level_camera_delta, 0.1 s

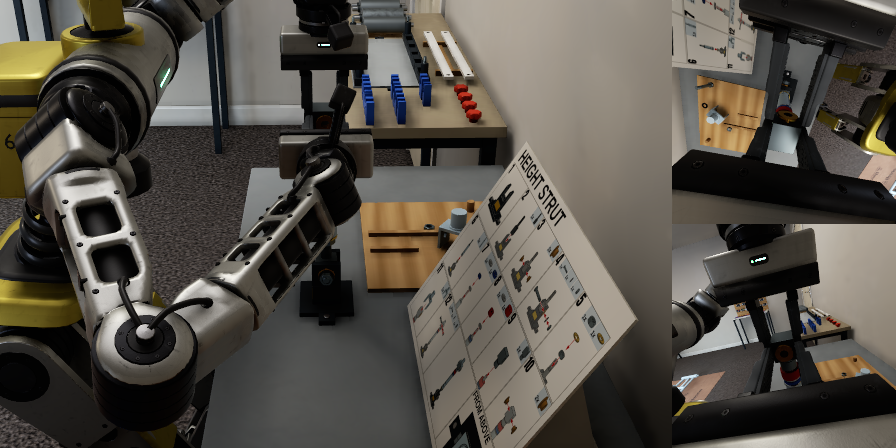R -15 377 1003, -2 0 100, 100 0 2, 30. L -16 378 1032, 0 100 0, -100 0 -2, 32. Base. Camera 669, 0 46 89, 100 0 0

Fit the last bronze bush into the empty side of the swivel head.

R500500497 L500500500500500500490
